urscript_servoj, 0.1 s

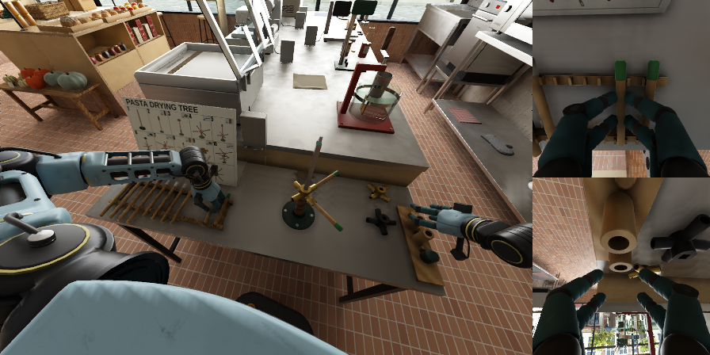R joints 97 76 -123 106 65 -22 -65, 556 -333 869, 65 23 -72, -34 94 0, 45, tips 18 -31 131, 19 31 131, -19 30 131, -19 -30 131. L joints 59 83 -84 124 -108 72 -38, 352 329 812, 0 0 -100, 15 -99 0, 5, tips 19 10 131, 19 -11 131, -19 -11 131, -19 10 131. Torso joints 678. Base. Camera 123 28 1372, 58 24 -78, 37 -93 0
servoj([1.6898, 1.3349, -2.1397, 1.8428, 1.1336, -0.3853, -1.1271]) # right
rq_move(151) # right
set_thumb([0.018, -0.031, 0.131]) # right
set_index([0.019, 0.031, 0.131]) # right
set_middle([-0.019, 0.030, 0.131]) # right
set_ring([-0.019, -0.030, 0.131]) # right
servoj([1.0287, 1.4505, -1.4671, 2.1602, -1.8795, 1.2507, -0.6654]) # left
rq_move(243) # left
set_thumb([0.019, 0.010, 0.131]) # left
set_index([0.019, -0.011, 0.131]) # left
set_middle([-0.019, -0.011, 0.131]) # left
set_ring([-0.019, 0.010, 0.131]) # left
set_torso([0.678])
set_base([0.000, 0.000, 0.0000])

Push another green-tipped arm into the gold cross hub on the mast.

rq_move(152) # right
set_middle([-0.019, 0.031, 0.131]) # right
servoj([1.0702, 1.4697, -1.4204, 2.1904, -1.8132, 1.3046, -0.6492]) # left
rq_move(255) # left
set_thumb([0.019, -0.012, 0.118]) # left
set_index([0.019, 0.021, 0.110]) # left
set_middle([-0.019, 0.020, 0.111]) # left
set_ring([-0.019, -0.020, 0.111]) # left
